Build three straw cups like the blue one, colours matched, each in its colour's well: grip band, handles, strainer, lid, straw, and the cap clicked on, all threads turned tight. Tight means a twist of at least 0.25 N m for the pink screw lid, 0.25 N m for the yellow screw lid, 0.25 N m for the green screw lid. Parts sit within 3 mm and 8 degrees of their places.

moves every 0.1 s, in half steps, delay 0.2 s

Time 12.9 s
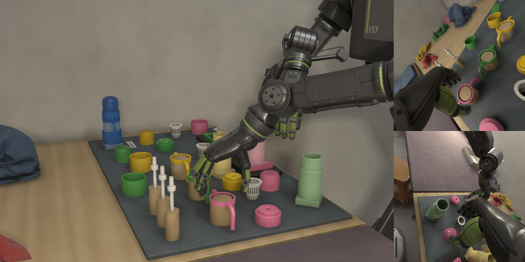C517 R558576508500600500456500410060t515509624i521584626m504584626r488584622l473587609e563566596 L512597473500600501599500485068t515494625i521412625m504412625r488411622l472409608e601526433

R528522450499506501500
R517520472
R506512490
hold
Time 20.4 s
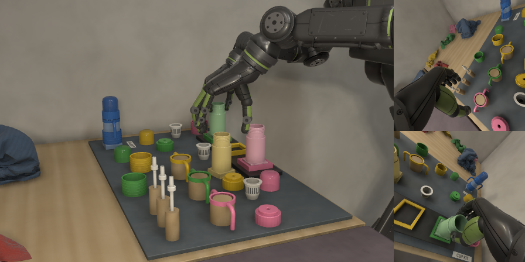C517 R516586609500600500403500475040t515519624i521573626m504574626r488567622l472569609e601547658 L512564473500600500599500484068t515494625i521412625m504412625r488411622l472409608e601510428

R503500500
hold
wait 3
R504496496
hold
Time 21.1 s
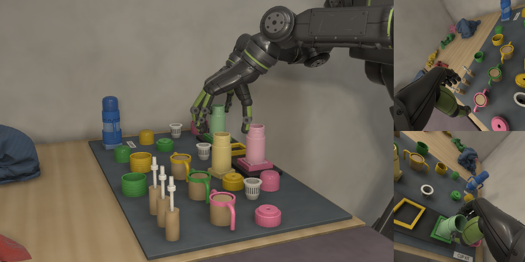C517 R516587609500600500403500475040t515519624i521573626m504574626r488567622l472569609e601548658 L512564473500600500599500484068t515494625i521412625m504412625r488411622l472409608e601510428

hold
hold
Rt500506499i500496499m500497499 L503518500
Rt500501500i500499500m500499500 L503544500
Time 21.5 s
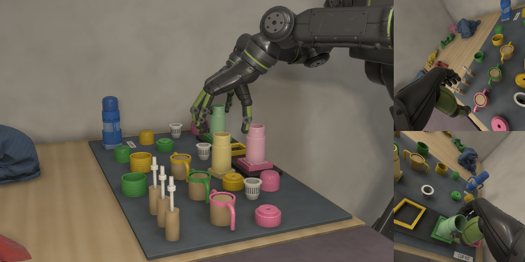C517 R516587609500600500403500475040t515519624i521573626m504574626r488567622l472569609e601548658 L512564473500600500599500484068t515494625i521412625m504412625r488411622l472409608e601510428

R503494500t500498500i500502500m500502500r500502500l500502500 L501574499
R501490499t500496500i500504500m500505500r500505500l500505500 L501590499
R503474497t500491500i500512500m500511500r500512500l500516500 L501600499
R501458501t500486500i500517500m500515500r500518500l500519500 L501594499
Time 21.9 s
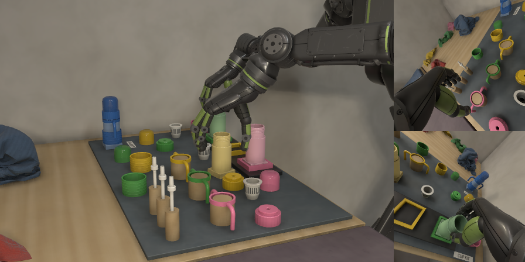C517 R516587609500600500403500475043t515517624i521574626m503575626r488569622l472570609e601548658 L512576473500600500599500484068t515494625i521411625m504412625r488411622l472409608e601515429

R495462514500498500500t500489500i500512499 L503574500
R490476529500496500500t500494500r500511500l501505499 L503550500
R479500551500496500500m501501499l500503499 L503522500
R467524570500494500500l500503499 L503504500
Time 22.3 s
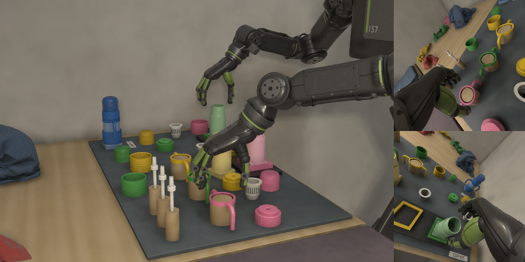C517 R515580611500600500403500474072t515504624i521590626m503590626r488587622l472590609e600545660 L512595473501600500599499484068t515494625i521411625m504412625r488411622l472409609e600524433

R465540579501492501500
R465548579501492501500
R467554573501492501500 L501498499
R470556564501492501500
